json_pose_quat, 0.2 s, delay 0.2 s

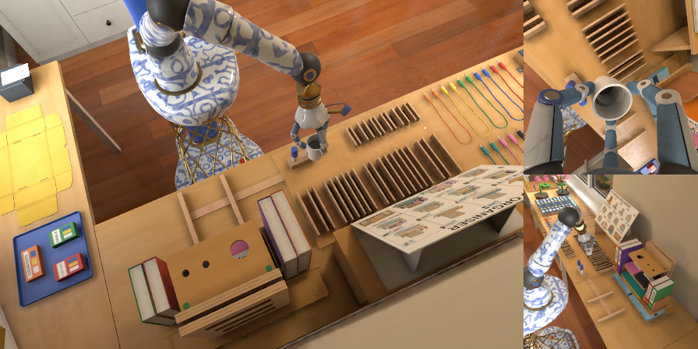R 489 291 232, 32 1 -95, 49 -86 16, 52, tips 0 -34 146, 29 17 146, -30 17 146. Base. Camera 928 16 1129, -42 9 -90, 39 92 -9
{"arm": {"position": [0.489, 0.291, 0.232], "rotation": [0.040, 0.951, 0.263, 0.156], "gripper": 0.052, "thumb": [0.000, -0.034, 0.146], "index": [0.029, 0.017, 0.146], "middle": [-0.030, 0.017, 0.146]}, "base": [0.000, 0.000, 0.000]}

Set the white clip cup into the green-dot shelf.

{"arm": {"position": [0.511, 0.214, 0.289], "rotation": [0.042, 0.952, 0.262, 0.153], "gripper": 0.037, "thumb": [0.000, -0.023, 0.143], "index": [0.017, 0.009, 0.142], "middle": [-0.017, 0.010, 0.142]}}
